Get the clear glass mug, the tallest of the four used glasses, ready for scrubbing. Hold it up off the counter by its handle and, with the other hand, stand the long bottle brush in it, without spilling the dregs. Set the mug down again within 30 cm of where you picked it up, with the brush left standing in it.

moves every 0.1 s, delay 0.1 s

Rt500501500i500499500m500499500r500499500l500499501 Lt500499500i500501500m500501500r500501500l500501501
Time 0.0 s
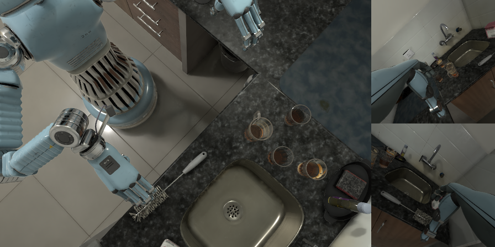C580 R460687246500600500567500426108t516523626i525655627m507655627r489656622l472656603e371676252 L526660346500600500433500574108t516477626i525345627m506345627r489344622l472344603e501666429

Rt500508502i500488500m500488500r500488500l501493503 L500500499500499500500t500492502i500512500m500512500r500512500l500507503
Rt500510502i500488500l500491503 L501500497499498500500t500490502l500509503
R500501500t500510500i500488500m500488500r500488500l500489501 L503501494498496500500t500490500i500512500m500512500r500512500l500511501
R502502501t500511499i500488500m500488500r500488500l500489499 L505503491497493501500t500489499i500512500m500512500r500512500l500511499
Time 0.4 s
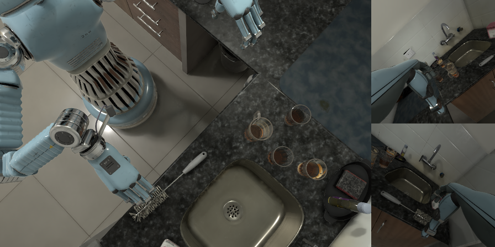C580 R460687246500600500567500426094t516532628i525643627m506643627r489643622l473645607e371676252 L526661344500600499430501572094t516468628i525357627m506357627r489356622l472355607e501665428

R504503502t500511499i500488500m500488500r500488500l500489499 L506505486496489501500t500489499i500512500m500512500r500512500l500511499
R505505502t500509499i500488500m500488500r500488500l500489500 L508506482494486501500t500491499i500512500m500512500r500512500l500511500
R507506502t500507499i500488500m500488500r500488500l500488500 L510508479493485501500t500493499i500512500m500512500r500512500l500512500
R509508502500500499500t500509500i500488500m500488500r500488500l500488500 L511510477493484501500t500491500i500512500m500512500r500512500l500512500
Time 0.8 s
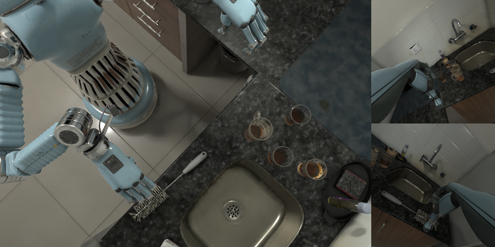C580 R463689247500600500567500426068t516543628i525627627m506627627r489628622l473630606e373677252 L530664336499600491418504557068t516457628i525373627m506373627r489372622l473370606e503663424

R512509503t500512500i500495500m500495500r500495500l500495500 L511511476492483500500t500488500i500512500m500512500r500512500l500511500
R514510503t500512500i500495500m500495500r500495500l500496500 L510511476491483499500t500488500i500505500m500505500r500505500l500505500
R516511504501500499500t500501500i500499500m500499500 L509512477491483499500t500488499i500504500m500504500r500504500l500503500
R518512505t500504501i500494500m500495500r500498500 L509514478490484499500t500498500i500502500
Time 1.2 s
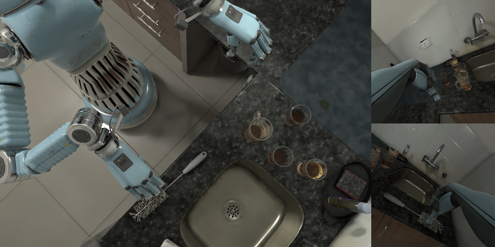C580 R469694249501600501567500426049t516554628i525619627m506620627r489620622l473622606e378680253 L535669325503598478406510532044t516443628i525383627m506383627r489382622l472380606e508667412

R520513505t500505500i500499500m500499500 L508516479490484499500t500493500i500508499m500505499
R523512506500500499500t500504499 L508517481490484499500t500497500i500502500m500501500l500501500
R526514506501500499500t500502499 L507518484489484498500t500489499i500505499m500502499
R528515507501500499500i500499500m500499500 L506520486489485498500t500498499i500496500m500499500
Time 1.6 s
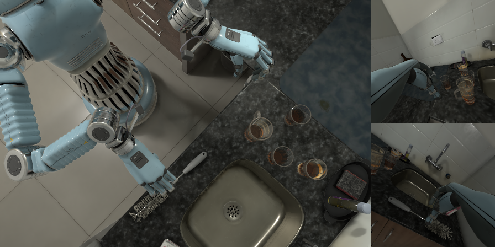C580 R479700251501600502567500426044t516558627i525618627m506618627r489619622l473622606e386683256 L539676316512593465401515506033t516437627i525388627m506386627r489384622l472381606e510675401

R528515507t500507500i500494500m500497500 L505521489489486498500
R527516507500500499500t500502500i500501500m501500500 L504522492488486498500t500503500i500496501
R525516506i500502500m500501500 L503522494487486497500
R523515506501500498500t500498500 L503523497486487497500
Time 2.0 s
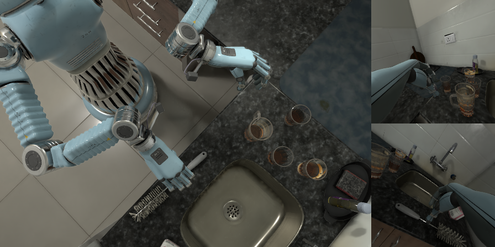C580 R491707254502600503567501426040t516561627i525617627m507618627r489619622l473622606e396686260 L542685312524585453403518482035t516437627i525385627m506385627r489384622l472381606e510684394

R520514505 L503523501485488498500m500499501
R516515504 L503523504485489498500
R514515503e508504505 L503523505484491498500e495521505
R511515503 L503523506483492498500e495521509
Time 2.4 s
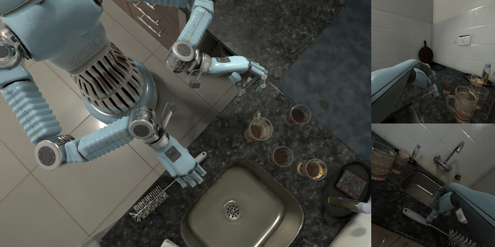C580 R499714256503600504567501425042t516560627i525618627m506618627r489619622l473622606e401689264 L544695312536571439409514462036t516437627i525385628m506384628r489384622l472381606e508694394

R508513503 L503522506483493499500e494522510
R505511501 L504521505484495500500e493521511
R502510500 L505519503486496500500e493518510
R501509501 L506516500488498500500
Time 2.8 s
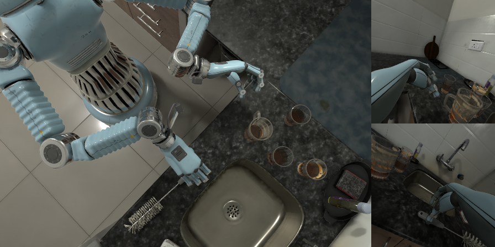C580 R502719257503600503567500426042t516560627i525618627m506618627r489619622l473622606e403691265 L546703314543554427412505452036t516437627i525385628m506384628r489384622l472381606e505703398

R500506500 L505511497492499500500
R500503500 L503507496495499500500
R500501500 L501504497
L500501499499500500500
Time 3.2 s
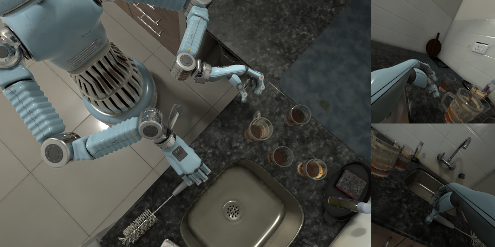C580 R502721257504600503567500426042t516560627i525618627m506618627r489619622l473622606e402692265 L548707312543547423413500451036t516437627i525385628m506384628r489384622l472381606e503707399

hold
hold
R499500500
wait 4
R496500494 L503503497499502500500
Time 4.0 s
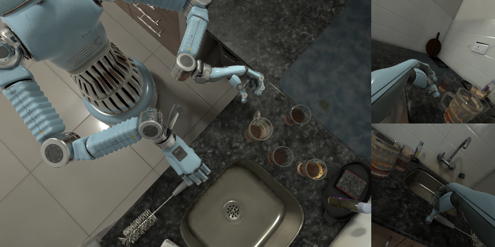C580 R502721257504600503567500426042t516560627i525618627m506618627r489619622l473622606e402692265 L548707312543547423413500451036t516437627i525385628m506384628r489384622l472381606e503707399

R493501487 L506506492498504499500
R488504478501499500500 L509510486497505498500
R484506470 L512513481497505499500
R481508465500499499500 L511512481498503499500e499503492
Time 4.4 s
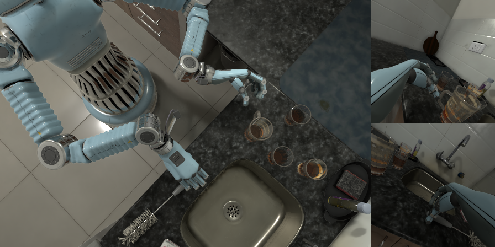C580 R498722250503600504567501426042t516560627i525618627m506618627r489619622l473622606e396693262 L552710308539544419410500456036t516437627i525385628m506384628r489384622l472381606e502709399

R482511466500499499500 L508509483
R487516477500499500500 L505506487
R493519489t500504499i500496500m500496500r500496500l500496500 L503505492500501500500t500495500i500505500m500505500r500505500l500505500
R498516496t500504500i500497500m500498500 L501502496
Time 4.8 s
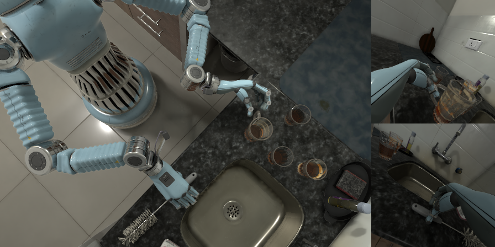C580 R492728237504600505569501427041t516560627i525618627m506618627r489619622l473622606e389696260 L555714300538543418409500458036t516437627i525385628m506384628r489384622l472381606e502710394

R499511499t500503499i500497500m500497500 Lt500498500i500501500m500501500
R500506501t500506500i500496500m500498500 Lt500499500i500501500m500502500
R500502501t500499500i500499500m500499500 L500499501i500501500
Rt500499500
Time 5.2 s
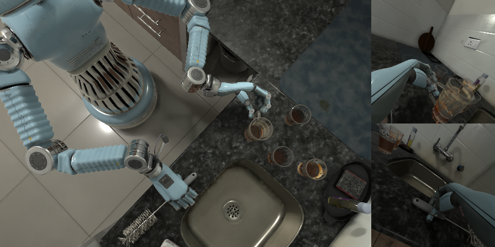C580 R492733237504600504569500427031t516566627i525613627m506614627r489615622l473618606e388698260 L555714300538542418409500459028t516433627i525388628m506388628r489389622l472386606e502710394

Rt500501502i500495500m500495500r500495500l500495500 Lt500497501i500505500m500505500r500505500l500505500
Rt500505500i500495500 Lt500494500i500505500m500505500
Rt500504499i500495500m500495500r500495500l500495500 Lt500494499i500505500m500505500r500505500l500505500
Rt500506499i500495500m500495500r500495500l500495500 Li500505500m500505500r500505500l500505500
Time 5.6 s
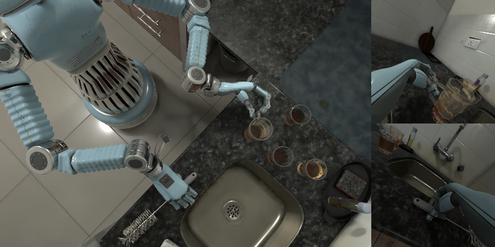C580 R492733237504600504568500427026t516568628i525609627m506610627r489611622l473614606e388698260 L555714300538542418409500459019t516429627i525393628m506394628r489393622l472391606e502710394

Rt500506499i500495500m500495500r500495500l500495500 Li500505499m500505499r500505500l500505500
Rt500503501i500500499m500495500r500495500l500495500 Li500505500m500505500r500505500l500505500
Rt500499500i500499500m500500499r500494500l500494500 Li500505500m500505500r500505500l500505500
Rt501506499i499494499m500498499 Lt500497500i500505500m500501500r500505500l500505500
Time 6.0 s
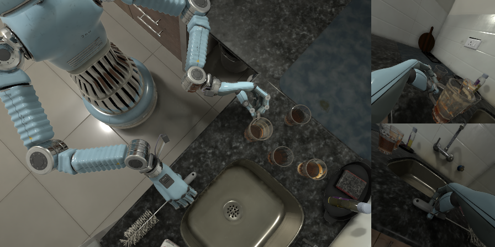C580 R492733237504600504568500427020t516571628i525608627m506606628r489606623l473608606e388698260 L555714300538542418409500459009t517425626i525399627m506399627r489399623l472397606e502710394

Rt501515496i499489498m500496499r500498499 Lt500495500i500505500m500499500r500505500l500505500
Rt501521493i498486496m500494498r500497499 Lt500500499i500499500l500502500
Lt500496496i499502498m500501499
Rt502522491i498481496m500489498l500494500 Lt501489493i498507496m500504498
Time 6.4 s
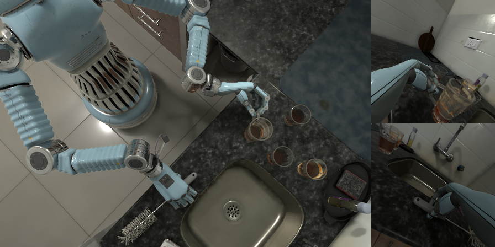C580 R492733237504600504568500427015t516574628i525606627m506604627r489604622l473604606e388698260 L555714300538542418409500459007t516424627i525401628m506399628r489404622l472401606e502710394

Rt502522489 Lt502483491i498512495m500506497
Lt502485493i498511497m500506498r500503499
Li498511497m500507499l500501500
Ll500502500
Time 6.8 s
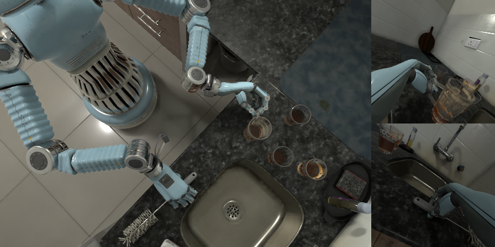C580 R492733237504600504568500427014t516574627i526604628m507603627r489603622l472599606e388698260 L555714300538543418409500459003t516421624i524403626m507400626r489404622l472401606e502710394

Lt502485494
hold
R499495500501500499500 L500498500
R500490501502500498500 L500496500
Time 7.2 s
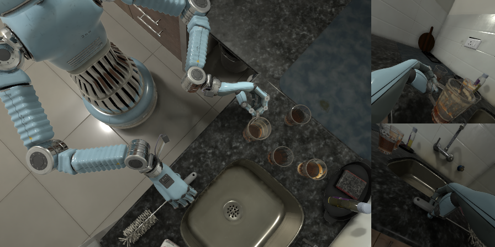C580 R492733237504600504569501427014t516574627i526604628m507603627r489603622l472599606e388698260 L555714300538543418409500459003t516421625i524403627m507401627r489407621l472403606e502710394

R502481502503500496500e499491496 L499492501t502485493i499512497m499508498r500502500
R505472503504500494500 L499488501
R508463505507500491500 L499484500
R511458508509500489500 L498480500498500500500i498510496m499509497r500498501
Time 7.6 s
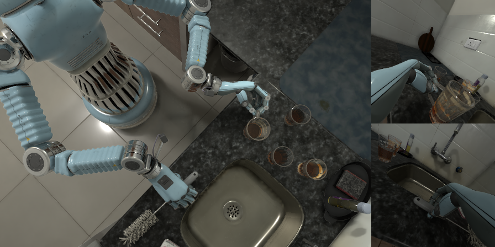C580 R494723238511599510569500427014t516574627i526604628m507603627r489604622l472599606e388694259 L555711300538543418409500459003t515421625i525404627m506400627r489409621l472403606e503708394

R513456509510500488500 L495477500497499499500e503491496
R515455511511500488500 L494476499
R515455511511500487500 L493479498498499499500
R515455511510500487500 L493482497497500499500
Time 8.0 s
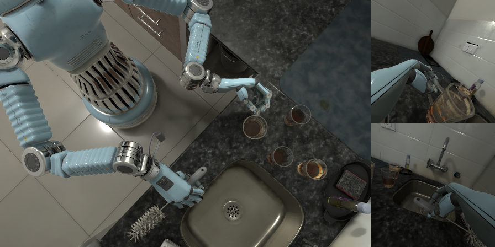C580 R501703243528592526569500427014t516574627i526604628m507603627r489604622l472599606e391690259 L554702300539541417410501457003t514421625i524405628m506399628r489408621l472403606e504705391

R515455511510500487500 L494485498497500499500
R516455512510500487500 L496487499
R515456511510500488500e512487503 L497491500
R515455512510500488500 L498494500t505486493i498510495r500499501
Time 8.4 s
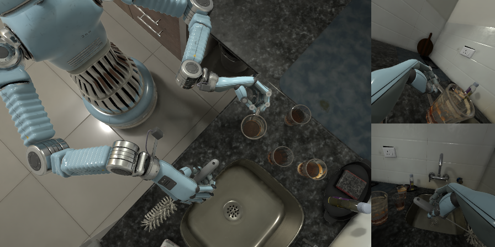C580 R509683248545580540568498427014t516574627i526604628m507603627r489604622l472599606e397685260 L552696299540538417410501457003t514421625i524405628m506399628r489408621l472403606e504704390

R515454512510500488500 L499497500499500500500
R516455512510500488500
R516455513510500487500
R515455514510500488500
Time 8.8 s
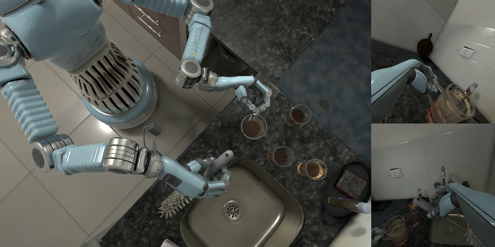C580 R517663254558563552568498427014t516574627i526604628m507603627r489604622l472599606e404680264 L552695298540538417410500457003t514421624i524405627m506399628r489409621l472403606e504704389

R516455513510500488500t503522491m499490497
R517455514510500488500
R517456515510500488500
R517456515510500488500
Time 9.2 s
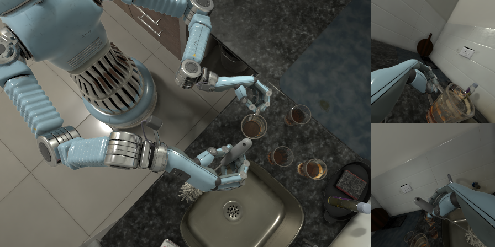C580 R525642261567543561568497427014t516573627i526604628m507603627r489603622l472598606e412673269 L552695298540538417410500457003t514421624i524405627m506399628r489409621l472403606e504704389

R518457516510500488500 L499498501t506486494m500511496r500498502
R519458517510500487500e518483516
R521461518511500487500e517482517
R522465520511500487500e518485520
